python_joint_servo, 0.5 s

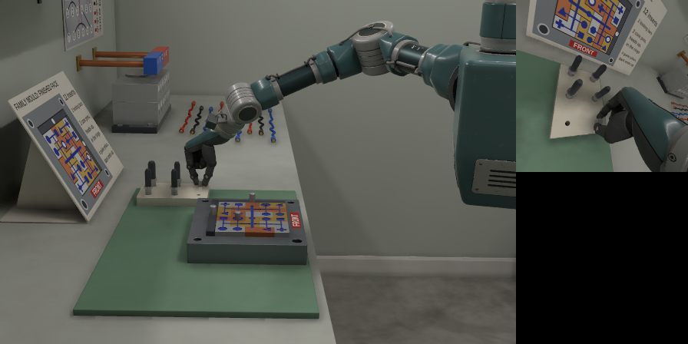R joints 100 54 -124 78 68 -39 56, 664 -366 898, 1 0 -100, 97 -26 1, 1, tips 15 34 124, 17 56 126, 7 44 69, -10 40 61, -21 40 55. Torso joints 696. Base. Camera 162 1100 1382, 23 -93 -29, -97 -25 2
arm.servo_j([1.741, 0.947, -2.163, 1.365, 1.184, -0.673, 0.985])
arm.gripper.move(0.001)
arm.move_thumb(0.015, 0.034, 0.124)
arm.move_index(0.017, 0.056, 0.126)
arm.move_middle(0.007, 0.044, 0.069)
arm.move_ring(-0.010, 0.040, 0.061)
arm.move_little(-0.021, 0.040, 0.055)
torso.move(0.696)
base.move(0.000, 0.000, 0.000)

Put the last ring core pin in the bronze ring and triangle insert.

arm.servo_j([1.775, 0.962, -2.150, 1.385, 1.206, -0.710, 0.956])
arm.gripper.move(0.000)
arm.move_thumb(0.016, 0.046, 0.120)
arm.move_index(0.018, 0.043, 0.122)
arm.move_middle(0.007, 0.044, 0.065)
arm.move_ring(-0.010, 0.041, 0.058)
arm.move_little(-0.021, 0.041, 0.052)
